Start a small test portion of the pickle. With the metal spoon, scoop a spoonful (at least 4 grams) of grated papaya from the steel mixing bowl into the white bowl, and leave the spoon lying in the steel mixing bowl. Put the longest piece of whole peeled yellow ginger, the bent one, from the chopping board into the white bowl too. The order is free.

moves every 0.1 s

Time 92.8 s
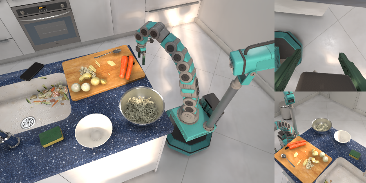C552 R507746519500600500465500594080e556682485

R501499500
R501496500
R500491499e500492500
R500484499e501483500
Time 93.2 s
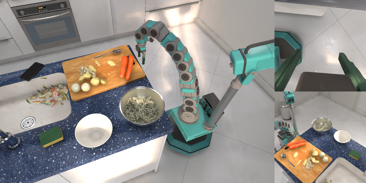C552 R507743518500600500465500594080e556681485

R501478500e501478500
R501473500e499478500
R501473499e499479500
R501476499e500478500
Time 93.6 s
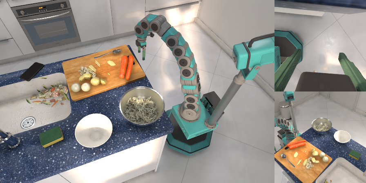C552 R507732518500600500465500594080e556671485

R500478499e499478499
R500479500e499479499
R501480500e500480500
R501480500e501480500
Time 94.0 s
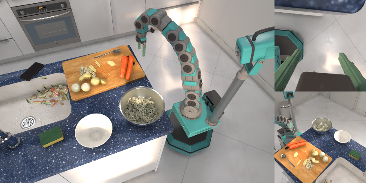C552 R507723519500600500465500594080e556662485

R500482499e501480500
R501488499e502483501
R501494499
hold
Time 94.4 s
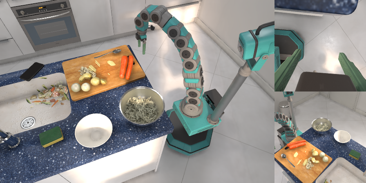C552 R507719518500600500465500594080e556655485

hold
hold
R498493499501498503500
R494485497501496507500
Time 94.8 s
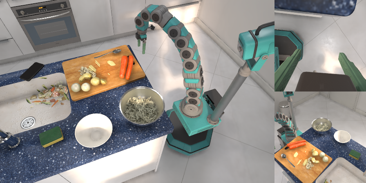C552 R507717518497600500463499593080e557655485

R489474494502495512500
R483465491502495517500
R478459487499501519500
R475458485495510518500
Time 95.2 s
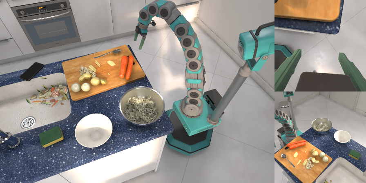C552 R498702514473596500464490593080e565651483

R474464485491521516500
R475471485486529513463
R477478486482534509500
R479484488480537507460
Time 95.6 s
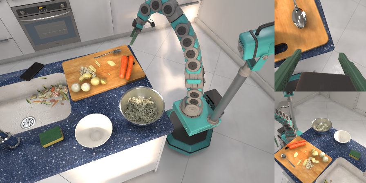C552 R488690508457590497508508599080e566650482

R480488488479537505500
R480489488478537504500
R480491489477536503464
R481493490477536502500
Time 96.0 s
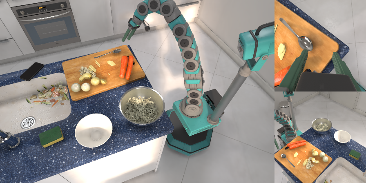C552 R479686503450586493557539572048e562650482

R481495490476536501500
R481496489475535500500
R481496489475534500500
R481497490475534499500
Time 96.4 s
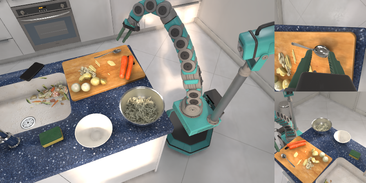C552 R470684499446584489582555516034e557652482

R482499490474534498500
R481500490473534498500
R480501489473534497500
R481502489473533496500
